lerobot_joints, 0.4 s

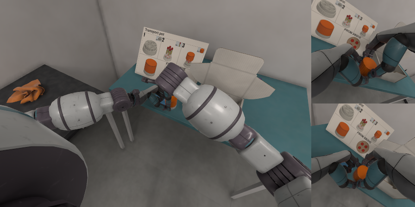R joints 61 8 -69 107 16 -101 68, 579 199 132, -1 0 -100, 100 9 -1, 49, tips 22 23 153, 34 92 155, 9 91 154. L joints 10 59 -25 118 47 -18 76, 578 209 95, 21 -85 -49, -97 -25 2, 32, tips 21 -22 153, 22 -92 154, 9 -56 78. Torso joints 549. Base. Head 29 50. Camera 122 37 674, 56 31 -77, 48 -88 0
{"right_j1.pos": 61.0, "right_j2.pos": 8.0, "right_j3.pos": -68.9, "right_j4.pos": 106.9, "right_j5.pos": 16.4, "right_j6.pos": -100.9, "right_j7.pos": 68.2, "right_grip.pos": 41, "right_thumb_x.pos": 21.9, "right_thumb_y.pos": 22.5, "right_thumb_z.pos": 153.3, "right_index_x.pos": 34.1, "right_index_y.pos": 91.7, "right_index_z.pos": 154.8, "right_middle_x.pos": 9.2, "right_middle_y.pos": 91.4, "right_middle_z.pos": 154.3, "left_j1.pos": 10.1, "left_j2.pos": 59.1, "left_j3.pos": -24.7, "left_j4.pos": 117.7, "left_j5.pos": 47.4, "left_j6.pos": -18.2, "left_j7.pos": 75.9, "left_grip.pos": 27, "left_thumb_x.pos": 20.6, "left_thumb_y.pos": -21.7, "left_thumb_z.pos": 153.1, "left_index_x.pos": 21.6, "left_index_y.pos": -92.1, "left_index_z.pos": 154.4, "left_middle_x.pos": 8.8, "left_middle_y.pos": -55.6, "left_middle_z.pos": 78.4, "t1.pos": 549.3, "forward.pos": 0.0, "left.pos": 0.0, "turn_left.pos": 0.0, "pan.pos": 28.8, "tilt.pos": 50.5}

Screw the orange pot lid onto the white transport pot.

{"right_j1.pos": 59.7, "right_j2.pos": 2.2, "right_j3.pos": -67.9, "right_j4.pos": 102.8, "right_j5.pos": 9.4, "right_j6.pos": -114.3, "right_j7.pos": 81.9, "right_grip.pos": 28, "right_thumb_x.pos": 26.4, "right_thumb_y.pos": 57.4, "right_thumb_z.pos": 144.2, "right_index_x.pos": 31.3, "right_index_y.pos": 71.8, "right_index_z.pos": 150.0, "right_middle_x.pos": 8.7, "right_middle_y.pos": 75.5, "right_middle_z.pos": 149.4, "left_j1.pos": 0.5, "left_j2.pos": 44.0, "left_j3.pos": -11.7, "left_j4.pos": 123.7, "left_j5.pos": 22.5, "left_j6.pos": -32.1, "left_j7.pos": 90.7, "left_grip.pos": 14, "left_thumb_x.pos": 25.6, "left_thumb_y.pos": -56.7, "left_thumb_z.pos": 144.1, "left_index_x.pos": 26.5, "left_index_y.pos": -59.1, "left_index_z.pos": 145.4, "left_middle_x.pos": 8.8, "left_middle_y.pos": -55.6, "left_middle_z.pos": 78.3, "t1.pos": 547.7, "forward.pos": 0.0, "left.pos": 0.0, "turn_left.pos": 0.0, "pan.pos": 28.8, "tilt.pos": 50.5}
